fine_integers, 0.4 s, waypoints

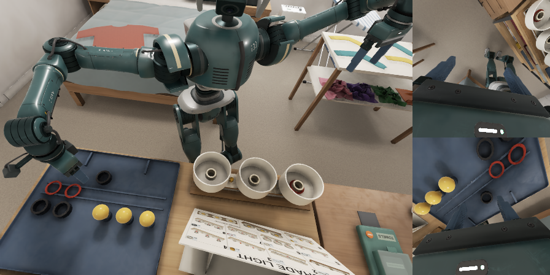R 212 -602 164, 0 1 -100, -85 -53 -1, 68. L 350 332 401, 0 0 -100, 0 -100 0, 110. Base. Camera 609 -397 736, -50 31 -81, 45 89 7
21177,-60156,16414,-27399,15182,91,6796,35038,33167,40146,31407,21,8,11000,0,0,0

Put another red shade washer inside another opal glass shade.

18078,-66759,11607,-27342,15366,62,6796,35047,33157,40123,31409,20,2,11000,-2,1,0
